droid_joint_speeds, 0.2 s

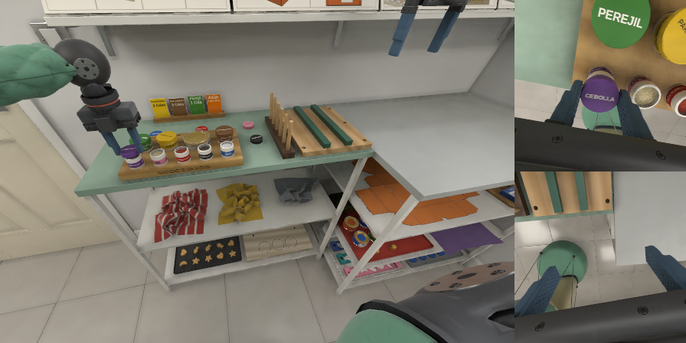R joints 16 119 5 115 124 -96 24, 505 -542 309, 0 0 -100, 0 -100 0, 110. L joints 106 46 -96 117 102 -90 62, 672 151 84, 0 0 -100, -14 -99 0, 45. Torso joints 481. Base. Camera 138 -30 397, 70 -25 -67, -34 -94 0

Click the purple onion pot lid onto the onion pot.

[0.00, 0.00, 0.00, 0.00, 0.00, 0.00, 0.00, 0.00, -0.01, 0.00, 0.00, 0.00, -0.01, 0.01, 0.00, 0.67, 0.000, 0.000, 0.000, 0.00]
